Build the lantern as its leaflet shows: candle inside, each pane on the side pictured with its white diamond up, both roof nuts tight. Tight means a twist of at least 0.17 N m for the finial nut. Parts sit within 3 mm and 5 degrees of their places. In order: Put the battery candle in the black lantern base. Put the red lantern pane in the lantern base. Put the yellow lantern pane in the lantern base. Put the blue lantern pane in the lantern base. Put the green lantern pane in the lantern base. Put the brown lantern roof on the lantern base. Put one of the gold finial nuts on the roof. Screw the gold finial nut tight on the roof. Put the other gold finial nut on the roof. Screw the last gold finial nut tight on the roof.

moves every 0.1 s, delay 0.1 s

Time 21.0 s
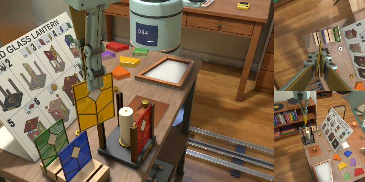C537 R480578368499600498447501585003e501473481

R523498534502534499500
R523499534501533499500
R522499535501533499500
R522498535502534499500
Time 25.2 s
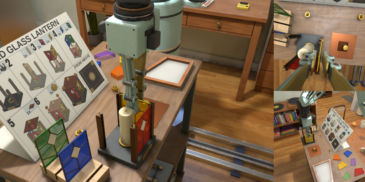C537 R499617398500600500547500588020e510460491

hold
R500485500
R498470499500498500500
R490466490500488500500
R480477480501477500500
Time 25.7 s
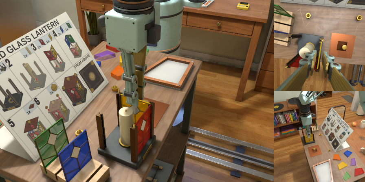C537 R499611398500600499546501589020e511457493

R474492472501470500500
R472497472501467500500
R470501471500467500500
R470503470500467500500
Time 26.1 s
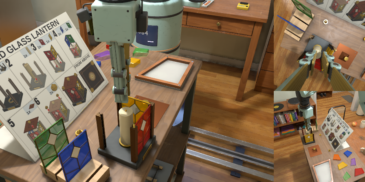C537 R492604390500600500515500599020e506462490

R470502471499467500500
R471502470499466501500
R471502471498466501500
R471502471498467501500
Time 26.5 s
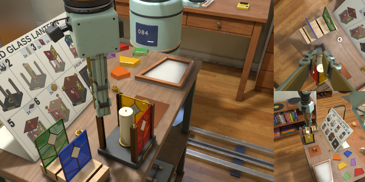C537 R478604376501600501461499592020e499474481

R470503471498468500500
R473506472499469500500
R480513480499478501500
R489518489498488501500
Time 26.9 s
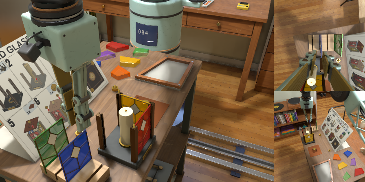C537 R466605364501600501423500564020e492488473

R496513496498495501500
hold
hold
R500500500
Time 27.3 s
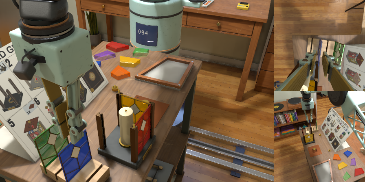C537 R463610361501600501416500555020e490493471

hold
hold
R501510500
R501521499
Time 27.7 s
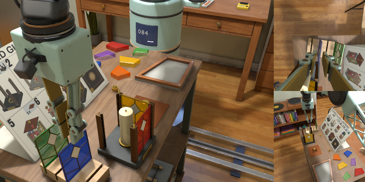C537 R463610361500600500416500555020e490492471

R501526499
R500520500
R500510500
R499504500
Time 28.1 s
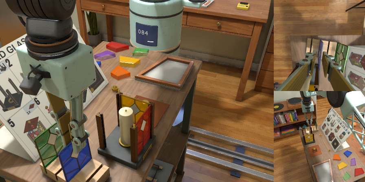C537 R464617361500600500416500555020e490496469

R500500500
R500500500500500500480
hold
hold
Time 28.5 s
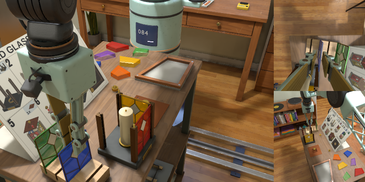C537 R464619361500600500416500555020e490496469

R500499500
hold
hold
hold
hold
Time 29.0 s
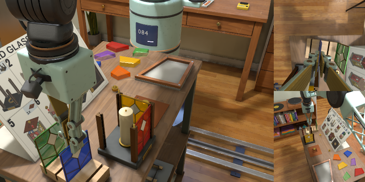C537 R464619361500600500416500555003e490496469

R500484500
R500467500
R500451501
R500448500
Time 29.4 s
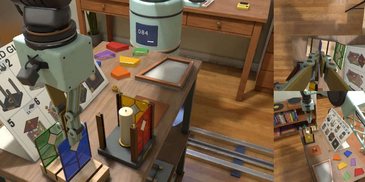C537 R464613361500600500416500555003e490493470

R500445500
R501444501501502500500
R506450504501510500500
R511460507501519500500
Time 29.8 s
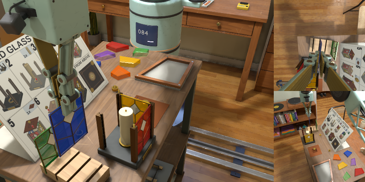C537 R464587361500600499418500557003e491486475

R516475509500527500500
R518488511501531500500
R519496512501533499500
R519499511501533499500
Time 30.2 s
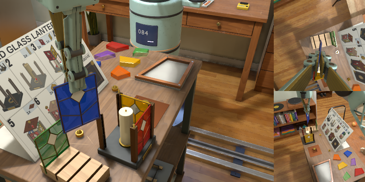C537 R470578365499600499442500582003e495477479

R519499512500533499500
R519499512500533500500
R518499512500533500500
R518500512501532500500
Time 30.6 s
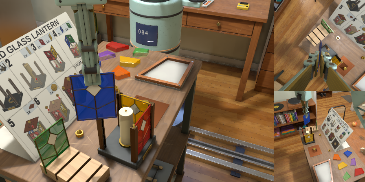C537 R479578370499600499494501600003e500470484

R519500512501532499500
R518502511500531499500
R514509509500524499500
R508516506501515499500
